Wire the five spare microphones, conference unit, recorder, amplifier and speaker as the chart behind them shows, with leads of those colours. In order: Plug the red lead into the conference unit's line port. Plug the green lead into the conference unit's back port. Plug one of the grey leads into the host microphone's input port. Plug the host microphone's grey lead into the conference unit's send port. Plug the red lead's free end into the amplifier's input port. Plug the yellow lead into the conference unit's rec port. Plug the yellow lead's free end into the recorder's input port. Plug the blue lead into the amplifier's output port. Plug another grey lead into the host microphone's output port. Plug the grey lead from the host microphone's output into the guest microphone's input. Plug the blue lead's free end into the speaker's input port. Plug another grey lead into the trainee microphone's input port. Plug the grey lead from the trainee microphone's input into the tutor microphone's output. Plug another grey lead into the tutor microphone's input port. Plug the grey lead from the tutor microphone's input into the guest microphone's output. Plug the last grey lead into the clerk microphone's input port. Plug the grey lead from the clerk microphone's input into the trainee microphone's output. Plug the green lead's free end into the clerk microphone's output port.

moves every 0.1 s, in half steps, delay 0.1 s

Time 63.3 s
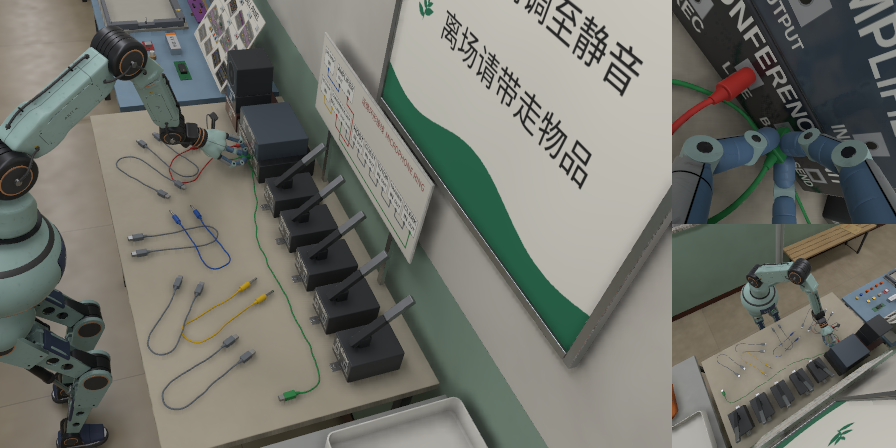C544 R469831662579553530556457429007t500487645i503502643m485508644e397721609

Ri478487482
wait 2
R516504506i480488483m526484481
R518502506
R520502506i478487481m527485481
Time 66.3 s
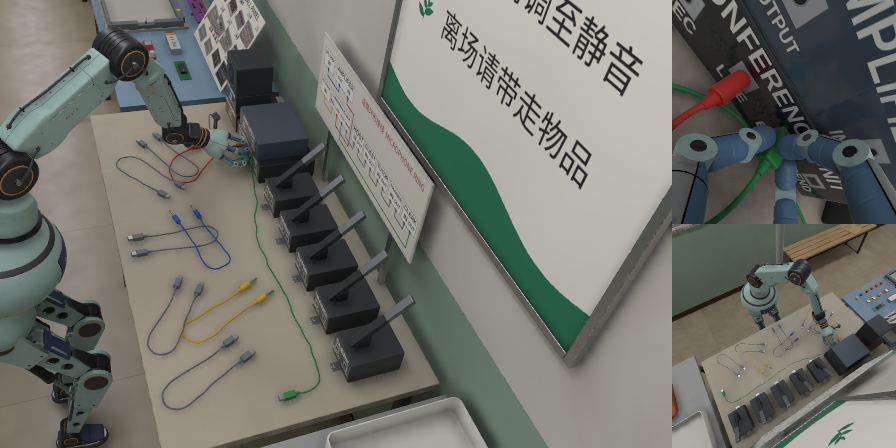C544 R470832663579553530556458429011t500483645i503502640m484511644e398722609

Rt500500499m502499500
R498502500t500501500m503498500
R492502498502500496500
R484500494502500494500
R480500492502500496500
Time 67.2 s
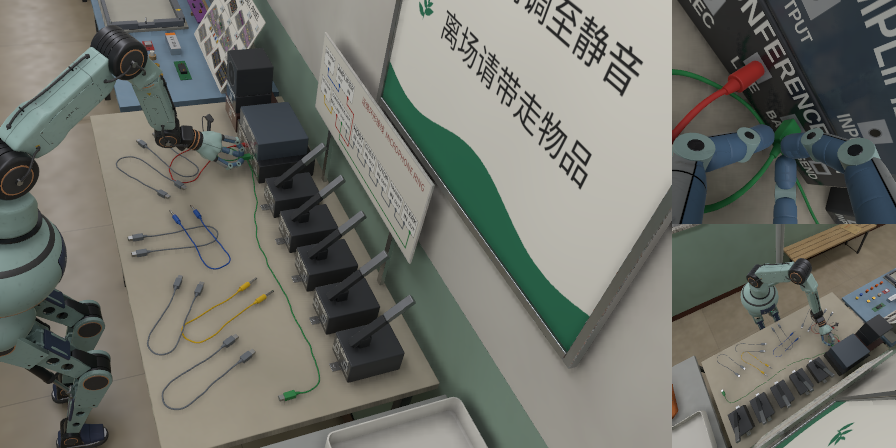C544 R466832661581550531554457428011t500482645i505503640m485510644e397721610

Rt500496502i512507505m496501502
Rt500497502i509505504m496501502
Rt500498501i506503503
R498500500t500499500
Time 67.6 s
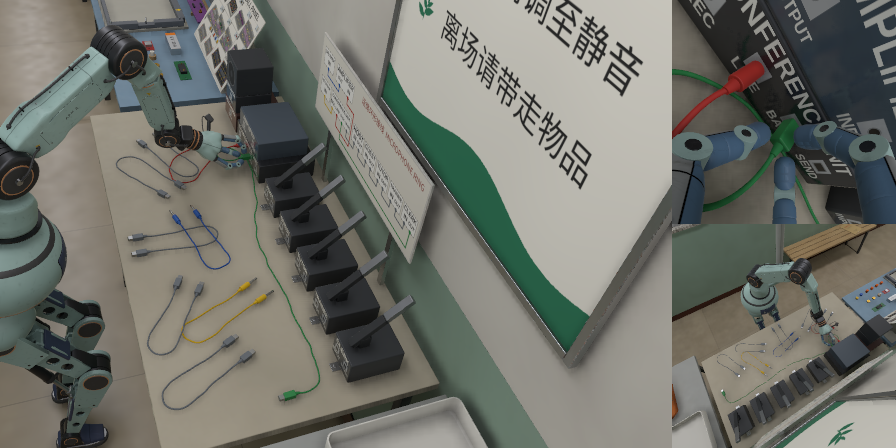C544 R466832661581550531554457428025t500479646i516510645m482511646e397721610

R496500498t500499500
R496500498
R496502498
R496500498t500499500i502501500m498501500
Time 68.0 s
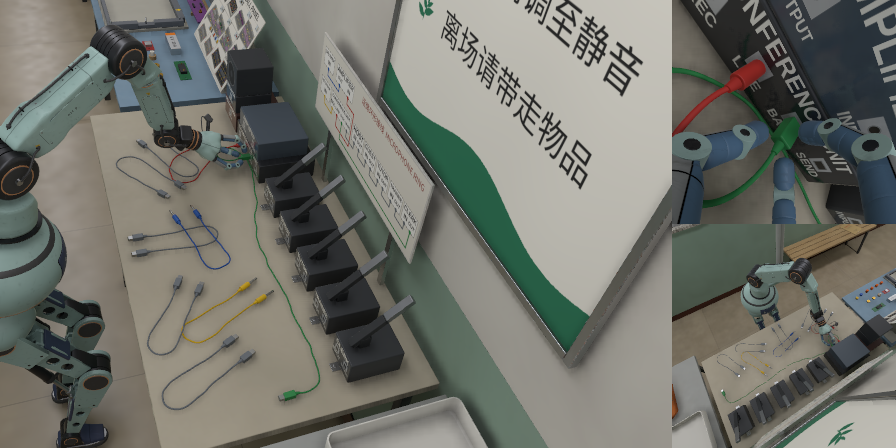C544 R465832661581550531554457428028t500477646i519511647m481511646e396721610

R492496498
R486490496t500499500
R476482492
R464474488500496500500
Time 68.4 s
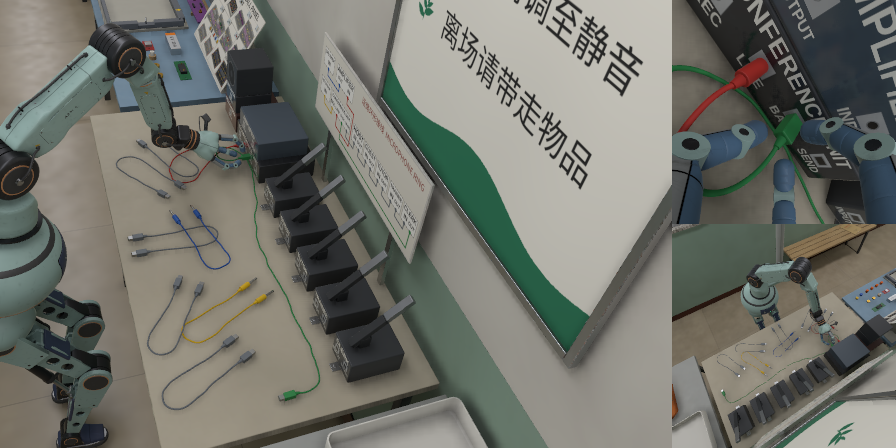C544 R464831660581550531554457428031t500477646i521512647m479512646e395720610

R442472488500478500500
R424474490500458500500
R424484494498444500500
R434496500498438500500
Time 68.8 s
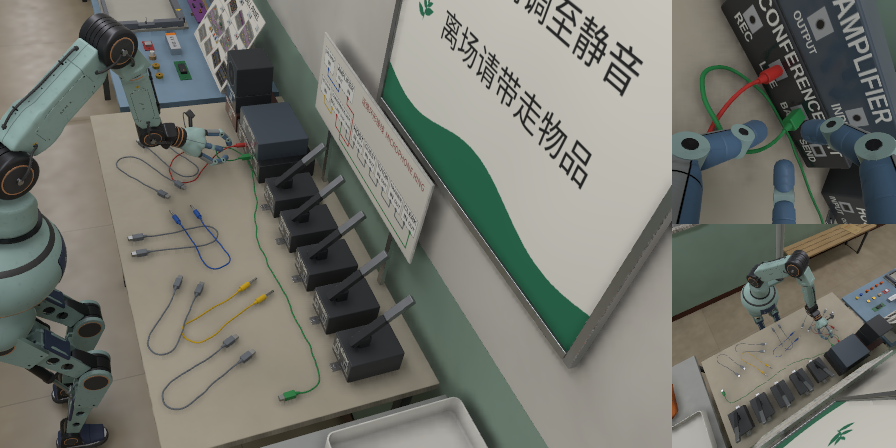C544 R449825658572550547568457441032t500476646i521512647m479512646e392709604

R444502502498438502500
R448502502498438502500
R450500502498438502500
R452502502498438502500
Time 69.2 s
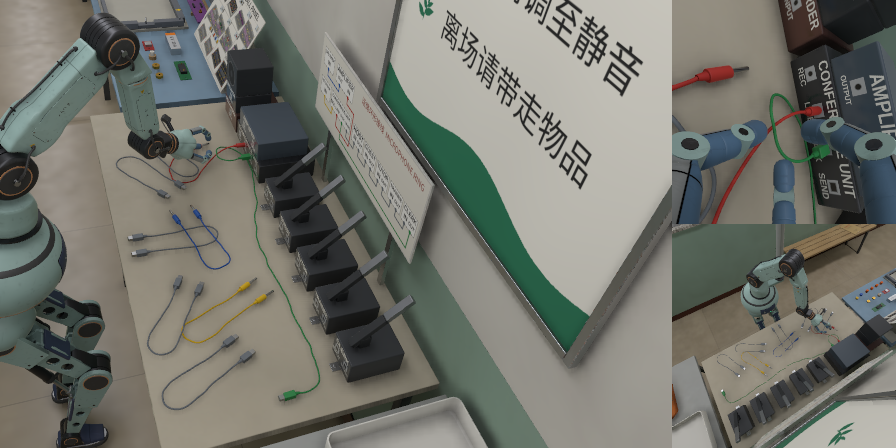C544 R436824660544551573587457478032t500476646i521512647m479512646e397707596

R454504504498436500500
R456502504498436500500
R454502504498436500500
R452502506498434500500
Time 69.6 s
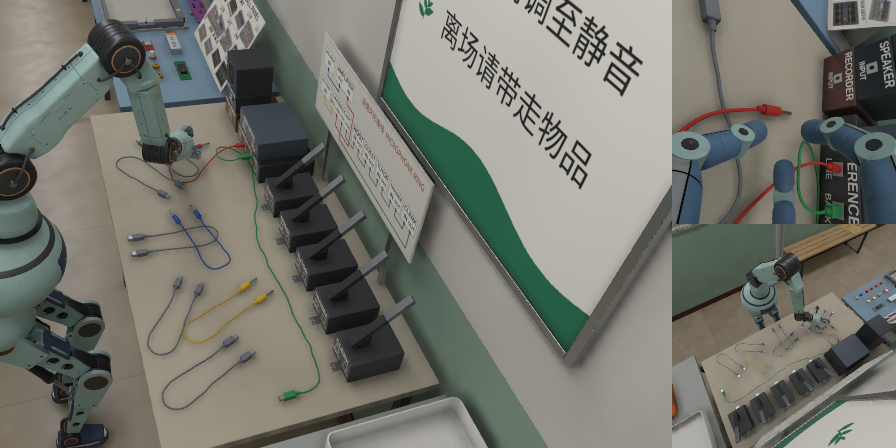C544 R424824661507552585588457519032t500476646i521512647m479512646e402708591

R450504508498432500500
R446504508498428500500
R438504510496426500500
R434506512496430500500
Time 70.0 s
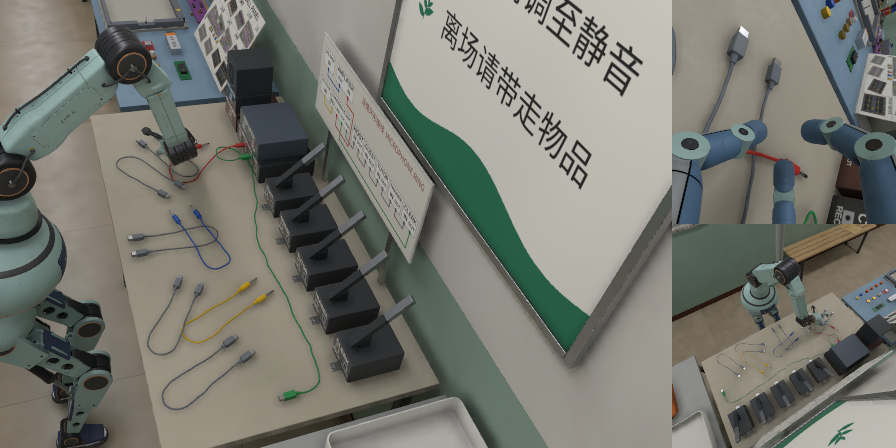C544 R411825663465553577567457560032t500476646i521512647m479512646e405713592

R430518514498438500500
R432532516498448500500
R454536514498470500500
R480530510500490500500
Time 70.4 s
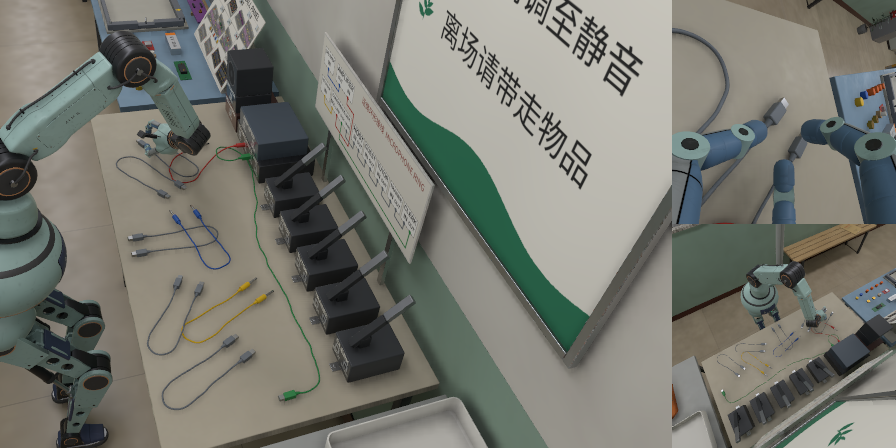C544 R397828665438554557539458582032t500476646i521512647m479512646e405719599

R492516504
R498506500
hold
hold
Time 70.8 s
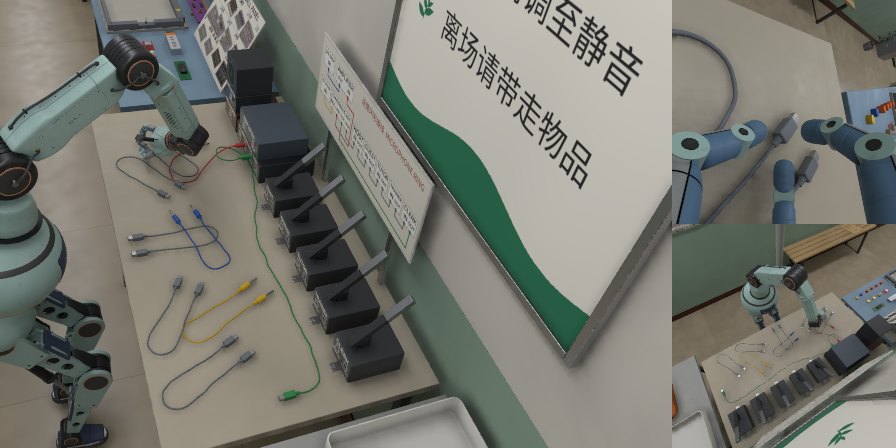C544 R394833666436554554535458584032t500476646i521512647m479512646e405722602

R492504516
R484508530500502500500
R480510536500504500500
R482510534
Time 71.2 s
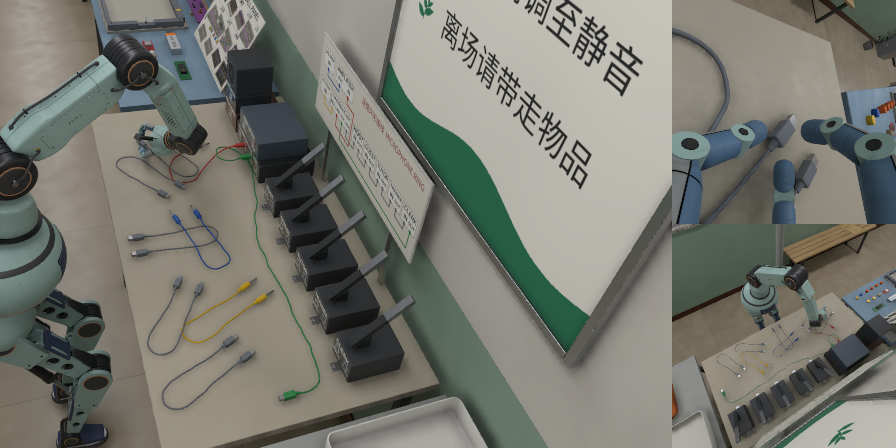C544 R392834670436554554536458584032t500476646i521512647m479512646e404724605

R486516524
R490520510500502500500t500506500i495497500m504498500
R496518504t500512500i490494500m510495500
R500510500t500512500i489494500m510495500
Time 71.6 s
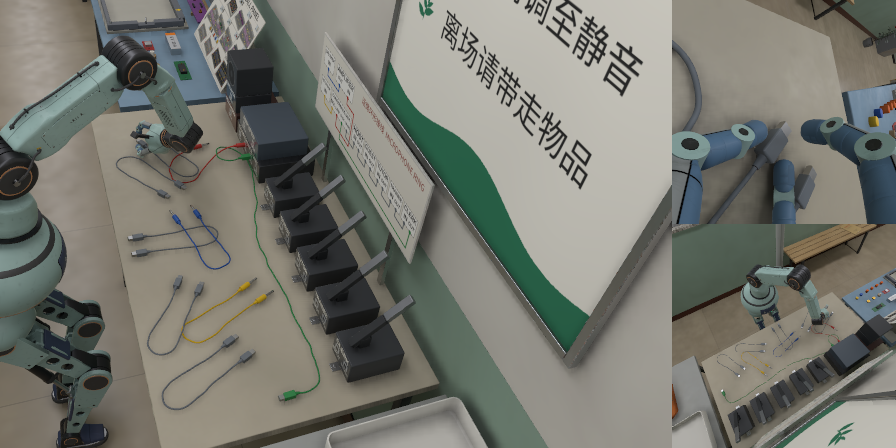C544 R389837675437554555537459583027t500480646i519511647m481511646e403727608

R500508500t500504500i495497499m508495500
R500506500m501498499
Rt500505497i494496496m507492495
Rt500511495i487492492m514488490
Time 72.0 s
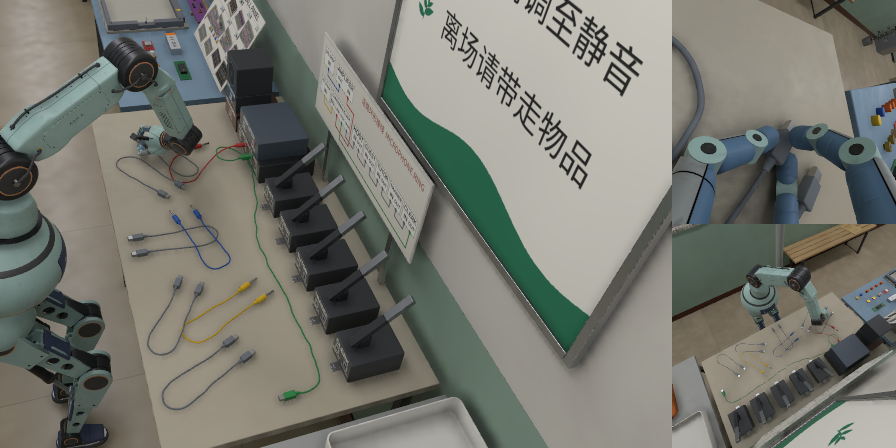C544 R389838674437554555537458583014t500487646i512507646m486511648e403727608

Rt500514493i483490489m518485487
Ri488493492
Ri490494493
hold
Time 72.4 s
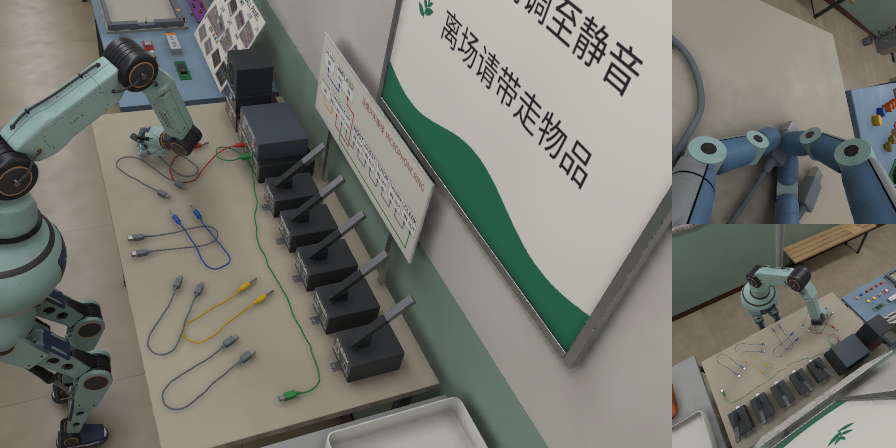C544 R389838675437554555537458583007t500488646i505503643m487511646e403727608

Ri489495493
R500492500
R500474500m516484488
R502444500t500511494i494497496m514485490
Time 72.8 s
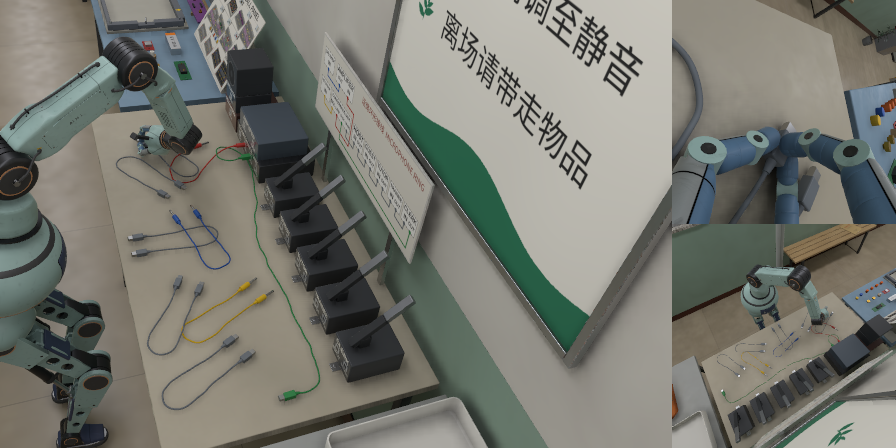C544 R389836675437554555537458583006t500488646i504502642m487511646e403725607

R506416498t500509496i497499499m511487493
R510400496m511487492
R512400494500502500500
R514400494t500511494i495498497m513486490
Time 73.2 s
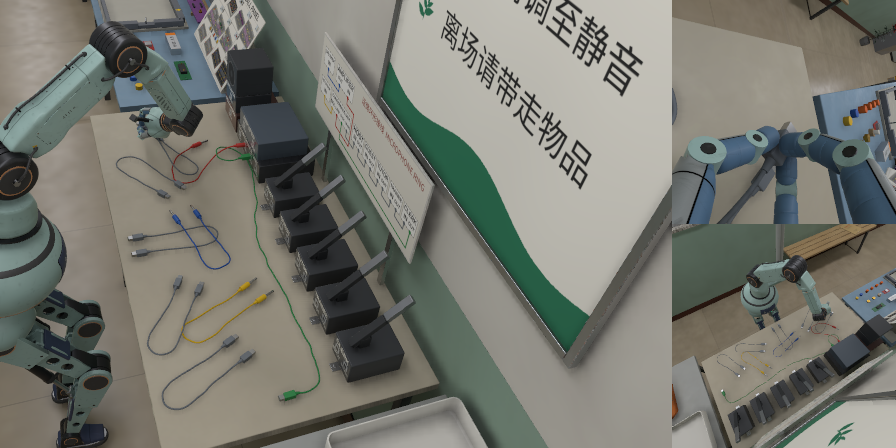C544 R391816674438555556538458583007t500487646i504502642m487510646e397711600

R516400492502502502500t500510495i497500499m511487492
R516398492t500512494i496499498m513486491
R518398492500502502500t500511494i497499498m512486491
R518398492500502502500t500512493i495498497m513485490
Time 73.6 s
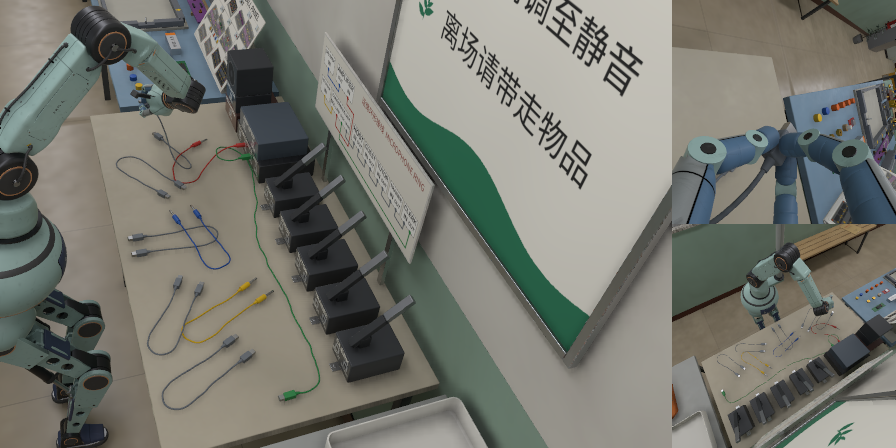C544 R395794672438554557539458582007t500487646i504502642m487510646e391698591

R516400492500502502500t500514493i493497496m515484489
R518400492502504502500t500515492i493497495m516483488
R518398492502506502500t500512493i495499497m513484490
R518400492500506502500t500511494i498500499m511485491
